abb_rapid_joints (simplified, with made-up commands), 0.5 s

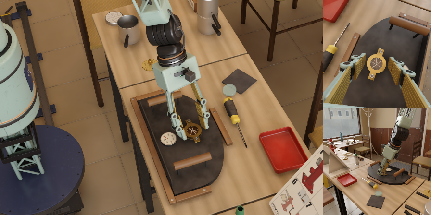R joints 33 43 119 -93 17 134, 616 -507 51, 9 -42 -91, -98 -22 0, 70. Torso joints 162. Camera 283 -1513 1411, 15 63 -76, 95 -30 -6
MoveAbsJ [33.4,43.4,118.8,-92.6,17.3,133.7], v10, fine, tool0;
g_MoveTo 69.9;
Set_torso [162.5];

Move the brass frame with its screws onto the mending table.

MoveAbsJ [33.3,43.4,119.0,-94.0,17.7,135.2], v20, fine, tool0;
g_MoveTo 44.9;
